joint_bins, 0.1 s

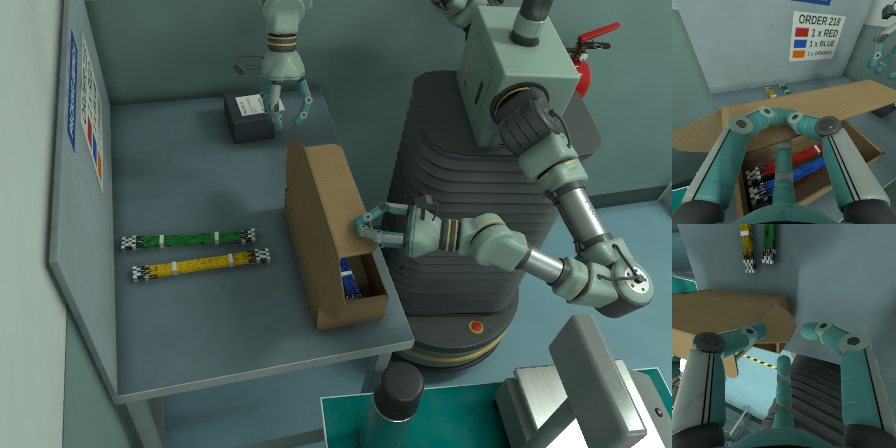R joints 121 -7 -126 54 -47 80 -52, 556 133 229, -3 38 -93, -33 -88 -35, 44, tips 0 -30 146, 26 15 146, -26 14 147. L joints 125 119 -116 136 -116 29 -52, 412 432 228, 96 -25 -15, -13 -82 56, 0, tips 0 5 146, 6 -2 145, -9 -5 145. Torso joints 268. Base. Camera 581 1144 1077, -11 -64 -76, -99 6 9

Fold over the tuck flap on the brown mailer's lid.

128 128 128 128 128 128 128 79 128 128 128 128 128 128 128 128 128 128 128 128 128 127 128 128 57 128 128 128 128 128 128 128 128 128 128 128 128 128
